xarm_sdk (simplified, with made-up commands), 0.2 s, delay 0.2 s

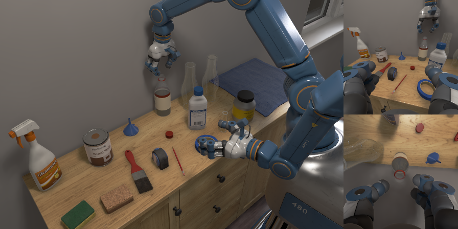R 134 -680 971, -1 -10 -99, 100 -9 0, 40, tips 0 -32 116, 15 30 117, -15 30 117. L 259 -318 936, 13 -98 -14, -99 -13 0, 88, tips 0 56 116, 15 -55 117, -15 -55 117. Camera 785 53 1552, -53 -55 -64, -71 70 -2
right.set_servo_cartesian([134.4, -680.0, 970.9, 180.0, 5.9, 84.7])
right.set_gripper_position(297)
right.move_thumb(0.0, -32.1, 115.6)
right.move_index(15.3, 30.5, 117.3)
right.move_middle(-15.3, 30.4, 117.3)
left.set_servo_cartesian([258.8, -317.6, 936.5, 178.9, -82.1, -81.5])
left.set_gripper_position(655)
left.move_thumb(0.0, 56.3, 116.1)
left.move_index(15.2, -54.6, 117.1)
left.move_middle(-15.2, -54.6, 117.1)

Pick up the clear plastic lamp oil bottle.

right.set_servo_cartesian([131.8, -681.7, 960.6, 180.0, 5.8, 84.7])
right.set_gripper_position(300)
right.move_thumb(0.0, -32.4, 115.7)
right.move_index(15.3, 30.8, 117.4)
right.move_middle(-15.3, 30.8, 117.4)
left.set_servo_cartesian([258.8, -317.7, 935.1, 178.7, -82.1, -81.3])
left.set_gripper_position(657)
left.move_thumb(0.0, 56.1, 115.9)
left.move_index(15.2, -54.3, 117.2)
left.move_middle(-15.2, -54.3, 117.2)
